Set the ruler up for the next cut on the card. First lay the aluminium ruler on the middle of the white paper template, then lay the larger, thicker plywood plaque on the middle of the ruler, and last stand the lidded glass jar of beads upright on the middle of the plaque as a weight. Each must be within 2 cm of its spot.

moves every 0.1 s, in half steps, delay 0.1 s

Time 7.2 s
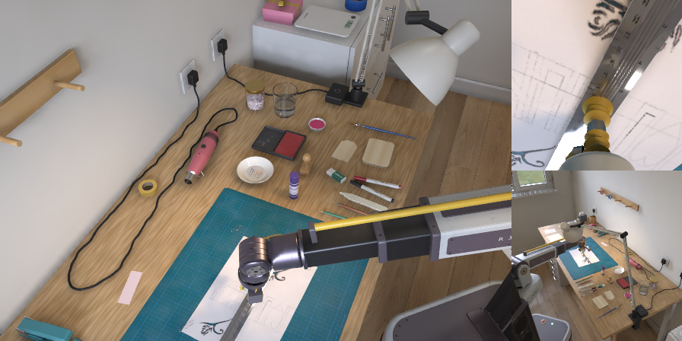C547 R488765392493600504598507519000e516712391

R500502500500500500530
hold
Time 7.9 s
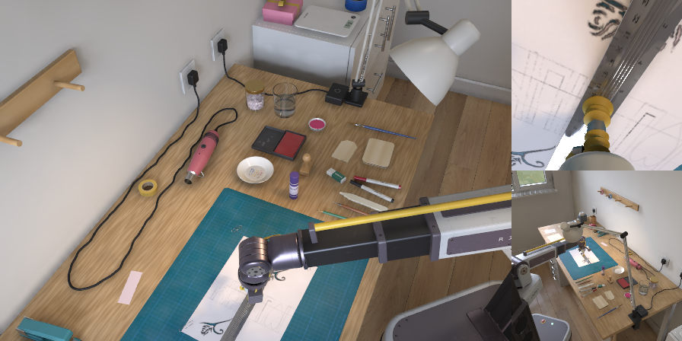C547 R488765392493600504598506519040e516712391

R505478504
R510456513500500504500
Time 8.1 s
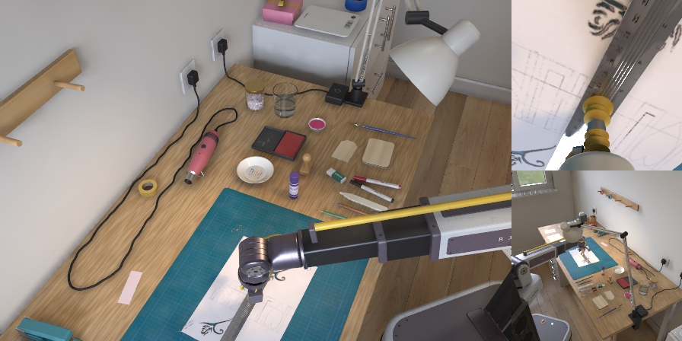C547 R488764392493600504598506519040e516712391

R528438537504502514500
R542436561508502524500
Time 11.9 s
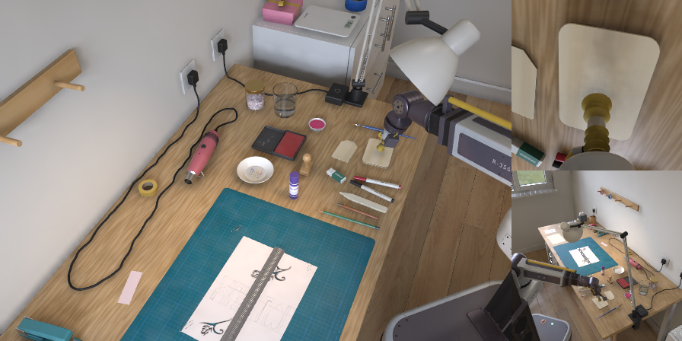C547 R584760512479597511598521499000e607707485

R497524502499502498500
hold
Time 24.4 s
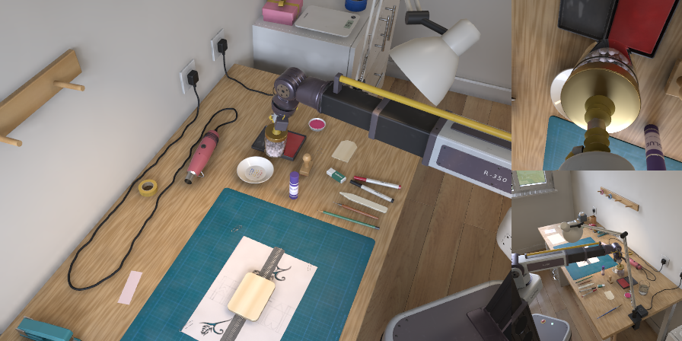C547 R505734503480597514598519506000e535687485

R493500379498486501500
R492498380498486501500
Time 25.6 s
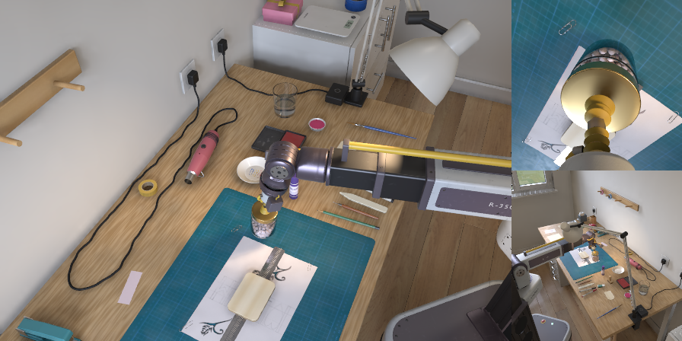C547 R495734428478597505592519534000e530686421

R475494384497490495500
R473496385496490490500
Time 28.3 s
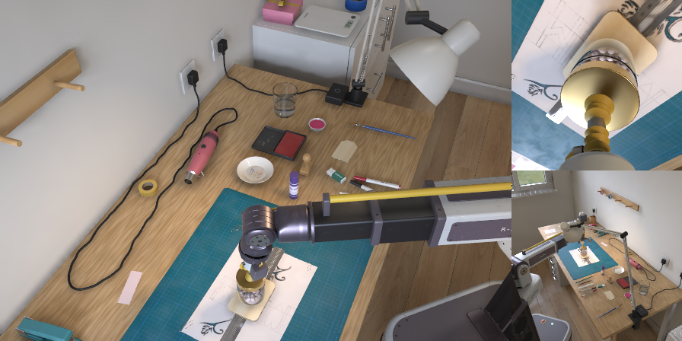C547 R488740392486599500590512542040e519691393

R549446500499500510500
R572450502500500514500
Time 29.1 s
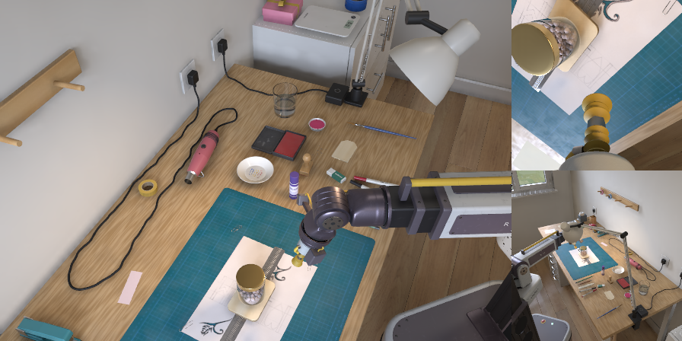C547 R516726393469595499586528542040e556681394

R516500499
hold
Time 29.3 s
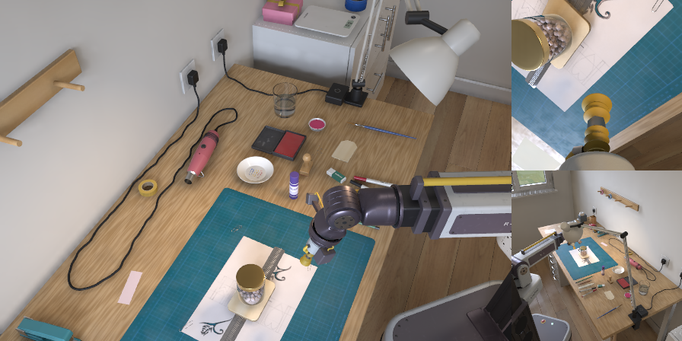C547 R519726393468595499586530542040e558681394

R498500501
hold
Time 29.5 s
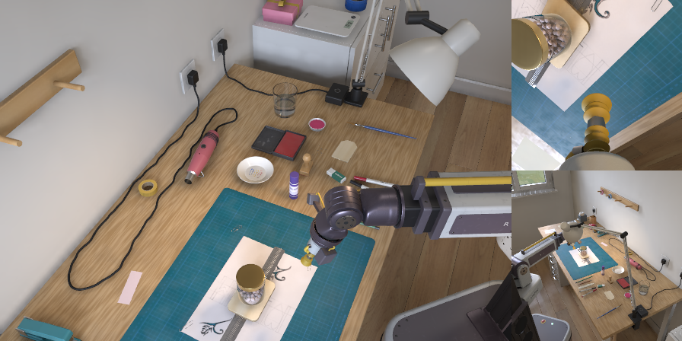C547 R519726393468595499586530542040e559681394

hold
hold
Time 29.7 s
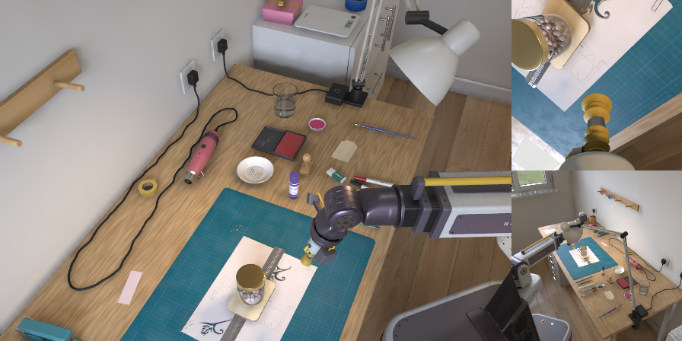C547 R518726393468595499586530542040e559681394

hold
hold
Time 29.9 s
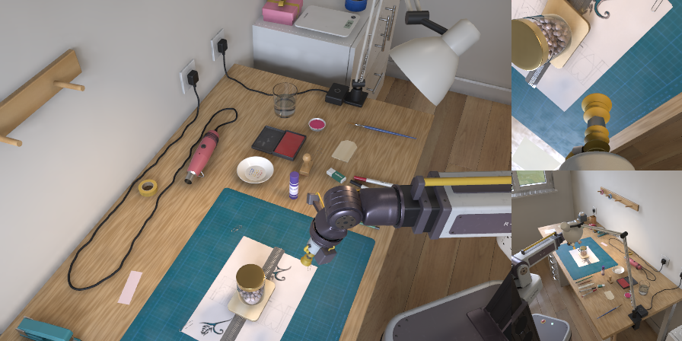C547 R518726393468595499586530542040e559681394

hold
hold
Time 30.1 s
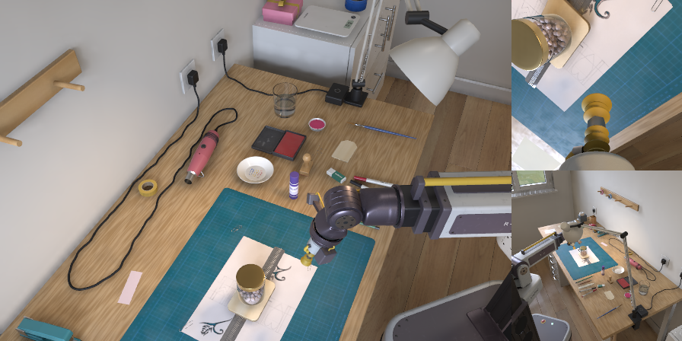C547 R518726393468595499586530542040e559681394

hold
hold
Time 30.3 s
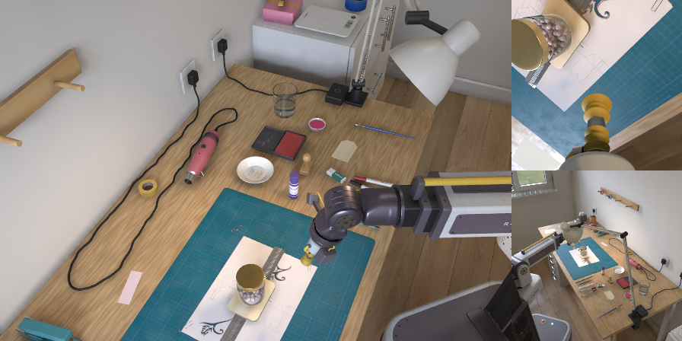C547 R518726393468595499586530542040e559681394

done
